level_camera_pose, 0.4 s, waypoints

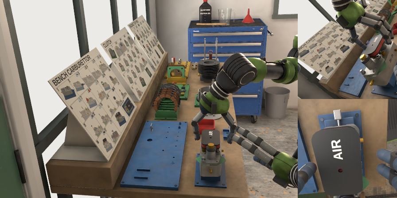R 179 506 913, 0 100 0, 98 0 -20, 84, tips 0 -52 145, 12 48 147, -12 49 147. L 236 445 735, -56 -6 82, 50 76 40, 126, tips 0 75 145, 12 -74 147, -12 -74 147. Base. Camera 608, -2 37 93, 100 6 0
R545626478500600500598500480084t500500500i500500500m500500500 L559611434444494582550576540126t500500500i500500500m500500500 B500500500

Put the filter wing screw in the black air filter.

R541620483500600500598500480082t500502500 L559611434444495582551576540126
